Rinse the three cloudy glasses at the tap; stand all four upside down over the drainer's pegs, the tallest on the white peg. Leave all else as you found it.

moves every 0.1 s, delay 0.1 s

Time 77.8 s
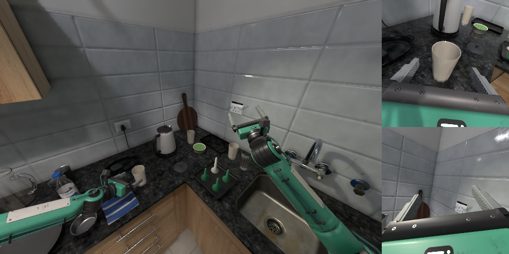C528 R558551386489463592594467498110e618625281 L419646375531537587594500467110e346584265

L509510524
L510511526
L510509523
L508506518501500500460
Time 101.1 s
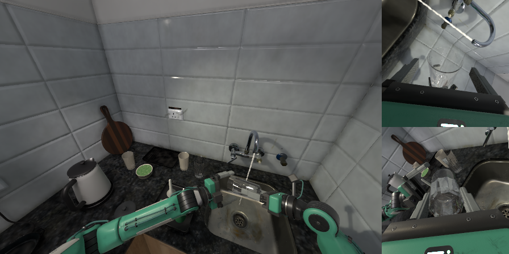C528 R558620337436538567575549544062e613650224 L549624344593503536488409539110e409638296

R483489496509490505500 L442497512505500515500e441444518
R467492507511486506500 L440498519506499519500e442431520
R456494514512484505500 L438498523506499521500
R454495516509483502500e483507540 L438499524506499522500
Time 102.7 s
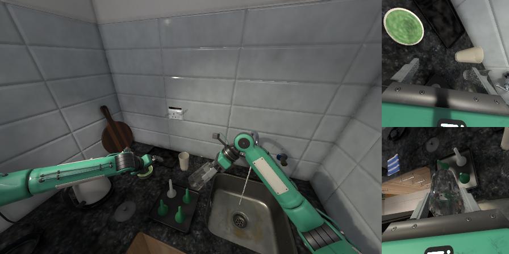C528 R514611349439579492528531591062e602620297 L443635384523572566584451524110e358575294

R477509512506486476500e481441538 L442512529511493522500e502505501
R477510512508487477500e473449531 L442511528511494522500e503507502
R478511512509487478500e468453526 L443510527511494522500e504508504
R481510511509489481500e468462520 L450509524510494520500e506509507
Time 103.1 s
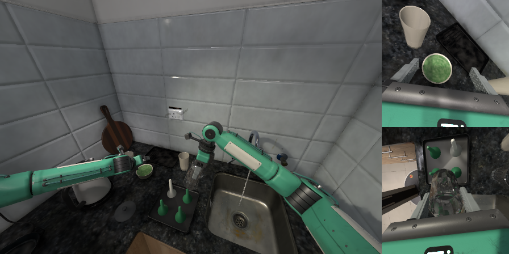C528 R504615354475596490517514598062e593596314 L417641397492564577593477528110e358576293

R485507509507492486500e472475513 L460507520509495516500
R491503505505494491500e479485508 L472505514507497512500
R496501502503497495500e488488505 L483502508505498508500
R499499500501499498500e495493502 L492500503
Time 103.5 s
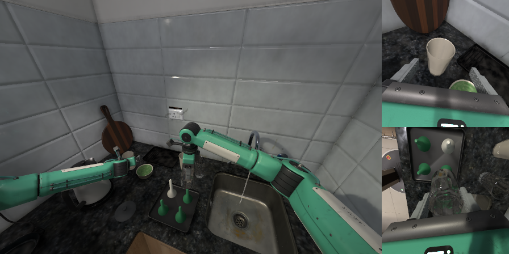C528 R498619358497600498506502600062e582583320 L400644406474551582594496533110e360579294

Re497497501
hold
hold
hold
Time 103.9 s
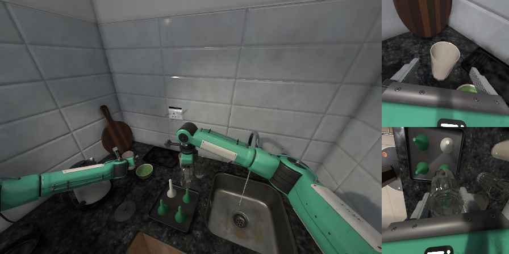C528 R497619359500600500504500600062e581581321 L396645407470547583594499534110e360580294

hold
hold
R502498498 L503498499
hold
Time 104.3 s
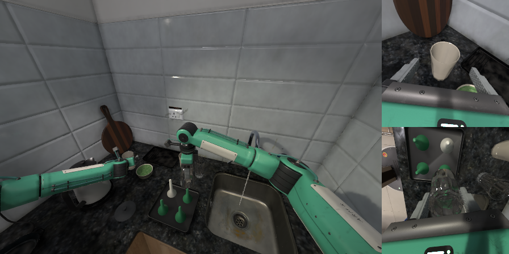C528 R497619359500600500504500600062e581581320 L396645407471547583594499534110e360580294

R502499498
hold
hold
hold
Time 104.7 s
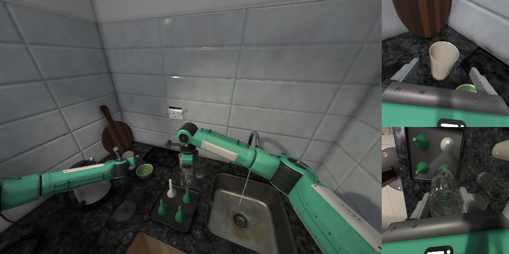C528 R497620358500600500504500600062e581581320 L397644407471547583594499534110e361580295

L501499499
R501503499 L500500501
R501510499 L498503505500500501500
R501522499 L495507513
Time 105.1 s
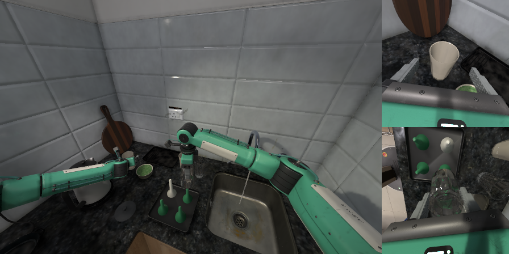C528 R497620358500600500504500600062e581581320 L397645408471547583594499534110e361580295

R501531499 L493510519
R501540499 L491512523
R500544499 L491513524500500500460
R500543498 L492511520500501500460
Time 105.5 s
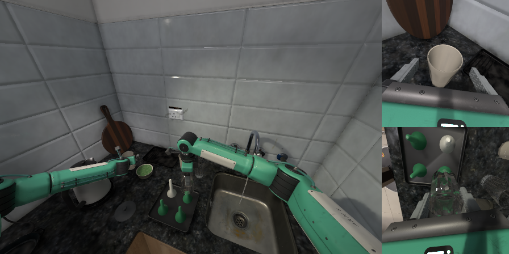C528 R497633359500600500504500600062e581588319 L393649416470547583594500534110e365583299

R500538498 L495507514500501500460e512504512
R501530498 L497503507500500500469
R500520499 L500501502
R501512500
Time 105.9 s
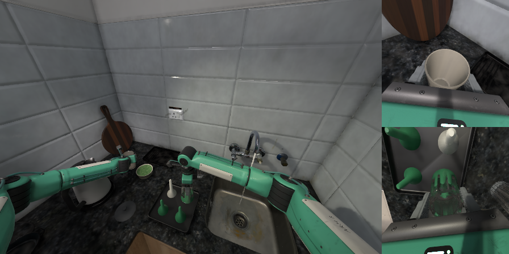C528 R497651358500600500504500600062e580597316 L390654423471547583594500533068e368585303

R500506500
R500503499 L500499499
L501495499
L502485499
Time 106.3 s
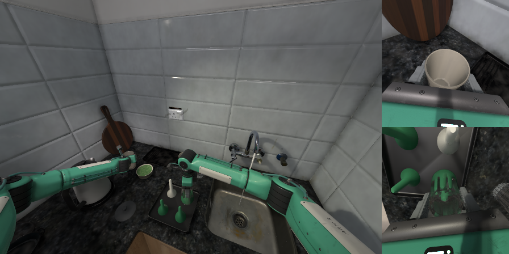C528 R496654359500600500504500600062e580599316 L390654423471547583594500533068e369585304

L503473498
L504466497
L505464497e495484499
L503472498
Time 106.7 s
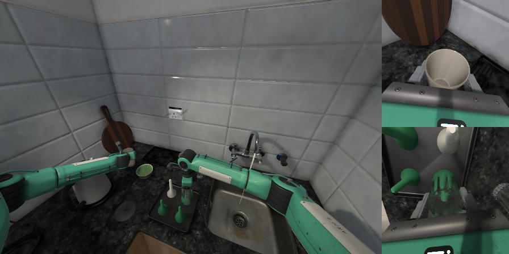C528 R496654359500600500504500600062e580599316 L391645423471547583594500533068e366581302

L502482499
L502491499
hold
hold
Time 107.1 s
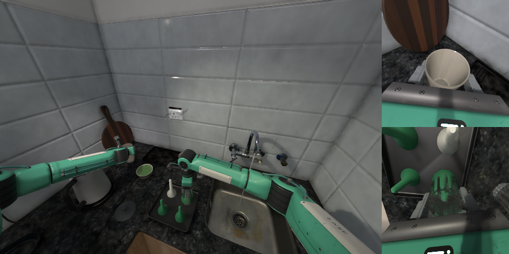C528 R496654359500600500504500600062e580599316 L392636422471548583594500533068e365577301

hold
hold
hold
L500499500
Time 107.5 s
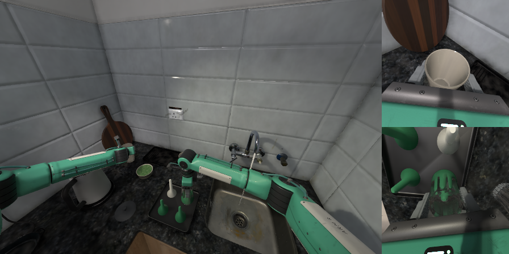C528 R496654359500600500504500600062e580599316 L392636422471547583594500533068e365577301

hold
hold
hold
hold
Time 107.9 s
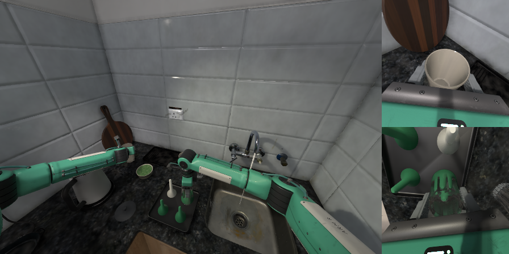C528 R496654359500600500504500600062e580599316 L392637423471547583594500533068e365577301

hold
R501499499
hold
hold
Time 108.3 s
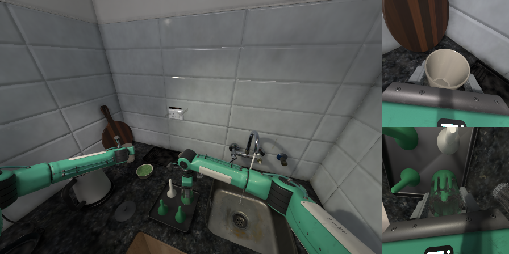C528 R497654359500600500504500600062e580599316 L392637423471548583594500533068e365577301

hold
R501498498 L501497498
hold
hold
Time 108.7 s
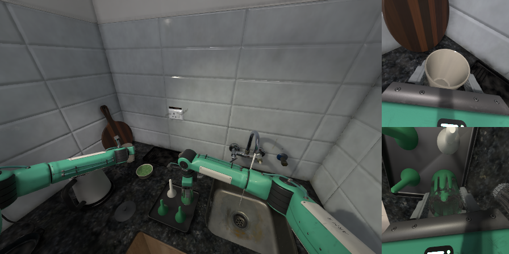C528 R497654358500600500504500600062e580599316 L392637422471548583594500533068e365577301

hold
R501498499500500500514 L502498498
R501499499 L507498496501501500500
L515498493501503500500
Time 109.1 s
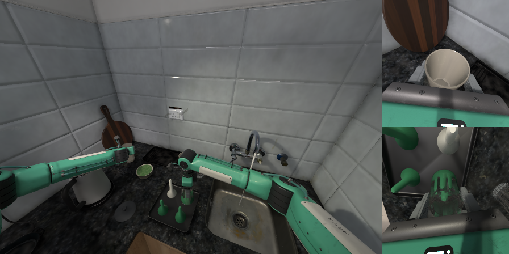C528 R497654358500600500504500600075e580598315 L392637422471547583594500533068e365577301

R501502499 L529498488500505500500
L541498483500507500500
R501493498 L552499479500508500500e505503505
R501482498 L558499477500509500500e507501508
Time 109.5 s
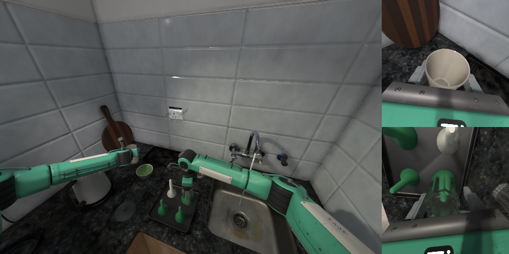C528 R497654359500600499504501600076e580599315 L403637418477547585596500527068e365578300

R501469499501500501500 L561498476500510501500e509502510
R501460500500502502500 L560499476500510501500e511505511
R502455501500506507500 L560498476500510500500e513507512
R504457502499511512500 L560498476500510500500e515506514
